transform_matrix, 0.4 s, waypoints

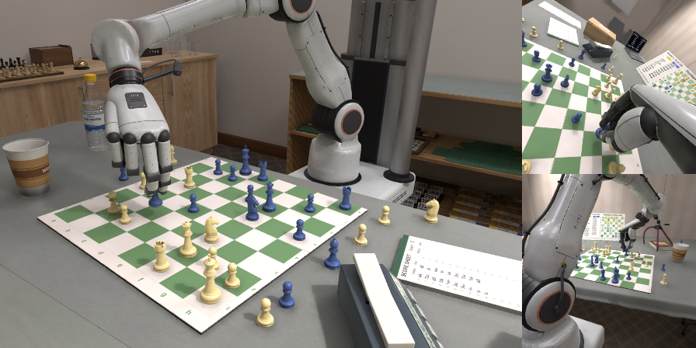R 646 -70 76, 0 0 -100, 42 91 0, 3, tips 21 53 177, 34 76 178, 9 78 178, -14 57 87, -30 57 78. Base. Camera 1100 576 415, -71 -59 -38, -64 77 2
matrix: -0.909 0.416 -0.002 0.646 0.416 0.909 -0.003 -0.070 0.000 -0.003 -1.000 0.076; gripper: 0.003; thumb: 0.021 0.053 0.177; index: 0.034 0.076 0.178; middle: 0.009 0.078 0.178; ring: -0.014 0.057 0.087; little: -0.030 0.057 0.078
base: 0.000 0.000 0.000

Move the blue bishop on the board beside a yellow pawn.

matrix: -0.909 0.416 -0.006 0.597 0.416 0.909 -0.001 -0.124 0.005 -0.004 -1.000 0.103; gripper: 0.001; thumb: 0.022 0.061 0.175; index: 0.033 0.072 0.177; middle: 0.009 0.075 0.177; ring: -0.014 0.059 0.082; little: -0.030 0.058 0.074
base: 0.001 0.000 0.000
